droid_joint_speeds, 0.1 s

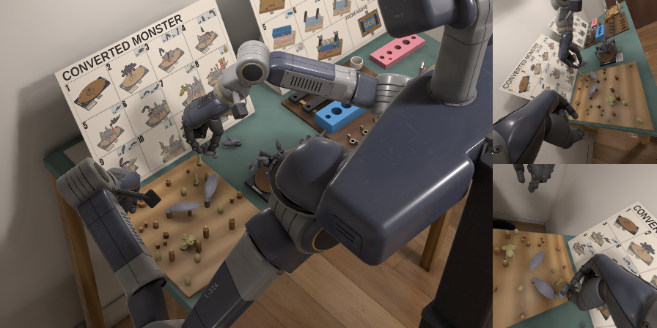R joints 8 48 -53 73 43 -70 -3, 538 48 109, -9 -1 -100, 66 75 -7, 2, tips 15 34 124, 16 57 125, 6 43 71, -10 40 63, -22 39 57. L joints 76 55 -72 94 82 -81 -46, 456 298 162, 0 -1 -100, -57 82 0, 9, tips 15 -30 124, 15 -64 125, 7 -44 74, -9 -40 66, -21 -39 60. Torso joints 648. Base. Camera -402 787 1345, 50 -46 -73, -66 -75 1

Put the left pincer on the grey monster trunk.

[0.13, 0.08, 0.08, -0.24, 0.93, -0.38, -1.42, 1.00, 0.000, 0.000, 0.000, 0.000, 0.000, 0.000, 0.000, 0.000, 0.000, 0.000, 0.000, 0.000, 0.000, 0.000, 0.000, 0.00, 0.00, 0.00, 0.00, 0.00, 0.00, 0.00, 0.90, 0.000, 0.000, 0.000, 0.000, 0.000, 0.000, 0.000, 0.000, 0.000, 0.000, 0.000, 0.000, 0.000, 0.000, 0.000, 0.000, 0.000, 0.000, 0.00]
